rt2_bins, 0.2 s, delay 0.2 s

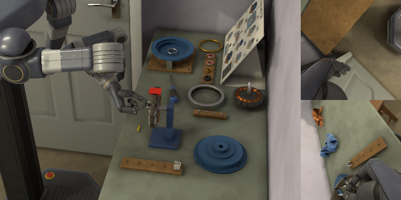R 458 -92 990, 100 -1 -6, -5 -71 -70, 0, tips 15 38 124, 17 51 123, 6 44 74, -10 40 66, -21 39 60. L 186 424 743, -71 19 -68, -69 1 72, 96, tips 15 12 123, 21 -106 124, 4 -106 125, -12 -107 122, -28 -104 102. Base. Camera 719 -1451 2082, -14 78 -61, 99 17 0

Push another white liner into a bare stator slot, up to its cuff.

0 133 128 128 128 128 128 221 129 127 128 128 130 128 128 128 128 128 128 128 128 128 128 128 128 128 128 128 128 0 128 128 128 128 128 128 128 128 128 128 128 128 128 128 128 128 128 128
